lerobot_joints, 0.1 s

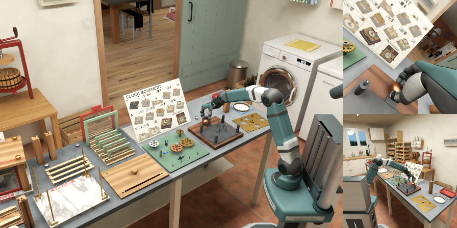R joints 58 27 94 22 0, 408 -519 86, 0 -1 -100, 54 -84 1, 30, tips 18 26 125, 21 69 125, 5 72 126. Torso joints 471. Base. Camera 705 1195 1186, -4 -85 -53, -100 2 3
{"j1.pos": 57.6, "j2.pos": 26.7, "j3.pos": 93.8, "j4.pos": 22.2, "j5.pos": -0.5, "grip.pos": 31, "thumb_x.pos": 18.3, "thumb_y.pos": 25.9, "thumb_z.pos": 124.7, "index_x.pos": 20.9, "index_y.pos": 69.0, "index_z.pos": 125.5, "middle_x.pos": 4.9, "middle_y.pos": 72.3, "middle_z.pos": 126.4, "t1.pos": 471.4, "forward.pos": 0.0, "left.pos": 0.0, "turn_left.pos": 0.0}

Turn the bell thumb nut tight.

{"j1.pos": 60.6, "j2.pos": 26.0, "j3.pos": 94.5, "j4.pos": 22.5, "j5.pos": -0.4, "grip.pos": 31, "thumb_x.pos": 15.4, "thumb_y.pos": 24.5, "thumb_z.pos": 124.6, "index_x.pos": 20.9, "index_y.pos": 69.0, "index_z.pos": 125.5, "middle_x.pos": 4.0, "middle_y.pos": 68.7, "middle_z.pos": 125.9, "t1.pos": 471.4, "forward.pos": 0.2, "left.pos": 0.0, "turn_left.pos": 0.1}
